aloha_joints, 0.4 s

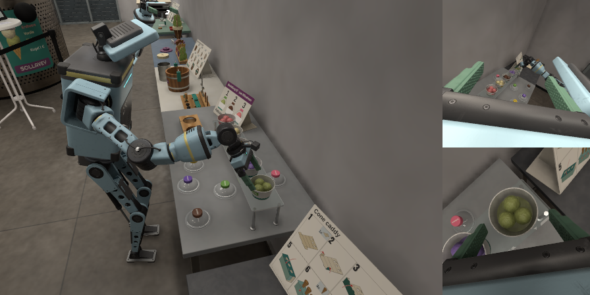R joints 79 45 -44 63 -134 76 25, 667 -506 207, 52 -19 -83, -33 -94 1, 110. L joints 59 87 16 112 -41 62 -3, 300 329 652, 56 -82 -8, -82 -57 10, 110. Torso joints 496. Base. Camera 491 -1305 915, 5 82 -58, 100 -6 0
[1.032, 1.518, 0.280, 1.962, -0.711, 1.083, -0.055, 1.00, 1.378, 0.788, -0.761, 1.094, -2.339, 1.333, 0.440, 1.00, 0.496, 0.000, 0.000, 0.000]

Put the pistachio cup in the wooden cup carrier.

[1.032, 1.517, 0.279, 1.961, -0.711, 1.083, -0.056, 1.00, 1.382, 0.778, -0.764, 1.074, -2.346, 1.326, 0.442, 1.00, 0.496, 0.000, 0.000, 0.000]
